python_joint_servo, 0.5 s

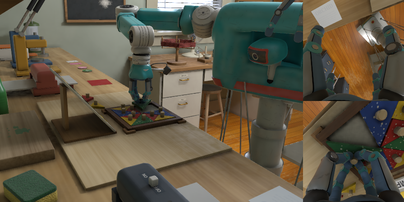R joints 42 87 -49 131 85 -82 71, 329 -361 51, 0 0 -100, 96 -28 0, 7, tips 0 -10 122, 12 0 122, 0 10 122, -9 0 122. L joints 108 50 -67 96 -65 103 -17, 413 126 316, 0 0 -100, 0 -100 0, 126, tips 0 73 123, 73 0 123, 0 -73 123, -73 0 123. Torso joints 464. Base. Camera 1102 227 368, -78 -54 -31, -58 81 3
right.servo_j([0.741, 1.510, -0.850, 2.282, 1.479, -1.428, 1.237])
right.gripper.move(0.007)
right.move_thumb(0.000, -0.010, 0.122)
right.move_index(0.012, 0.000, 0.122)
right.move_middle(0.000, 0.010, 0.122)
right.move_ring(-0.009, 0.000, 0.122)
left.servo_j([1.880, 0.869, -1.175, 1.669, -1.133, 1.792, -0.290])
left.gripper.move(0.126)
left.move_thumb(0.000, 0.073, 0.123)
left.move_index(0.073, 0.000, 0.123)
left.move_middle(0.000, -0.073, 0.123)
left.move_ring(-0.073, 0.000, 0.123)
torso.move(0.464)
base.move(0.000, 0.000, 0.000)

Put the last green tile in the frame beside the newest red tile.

right.servo_j([0.719, 1.507, -0.858, 2.275, 1.462, -1.404, 1.235])
right.gripper.move(0.000)
right.move_thumb(0.000, 0.001, 0.116)
right.move_index(-0.005, 0.000, 0.112)
right.move_middle(0.000, -0.006, 0.112)
right.move_ring(0.008, 0.000, 0.111)
